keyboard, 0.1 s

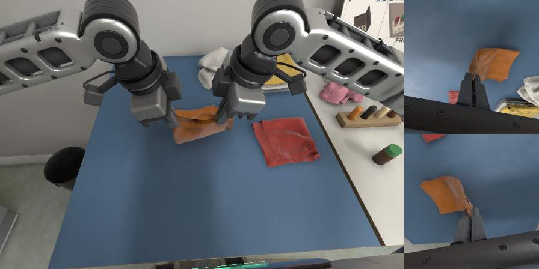R 41 321 271, -25 96 8, 7 10 -99, 3. L -61 322 262, 22 97 11, -7 -10 99, 3. Base. Head -5 55. Camera 546, 0 82 57, 100 0 0

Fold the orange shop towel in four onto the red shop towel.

R> r14 w7 i1 x1 L> d1 r14 w7 i1
